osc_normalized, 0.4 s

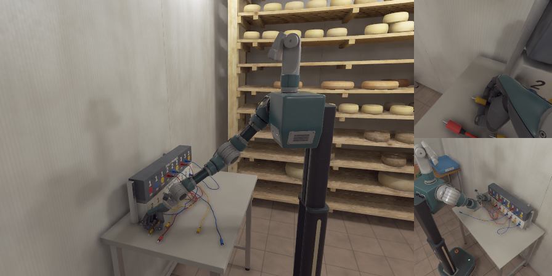R 676 33 8, 14 45 -88, 96 -29 0, 13, tips 17 27 106, 18 67 108, 6 43 74, -10 40 66, -21 39 60. Base. Camera 411 1027 733, -1 -96 -27, -100 1 -2

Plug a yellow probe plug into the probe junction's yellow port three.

[0.019, -0.002, -0.086, 0.000, 0.001, 0.007, 0.74, 0.002, 0.006, 0.001, 0.000, 0.000, 0.000, 0.000, 0.000, 0.000, 0.000, 0.000, 0.000, 0.000, 0.000, 0.000, 0.000, 0.000, 0.000]
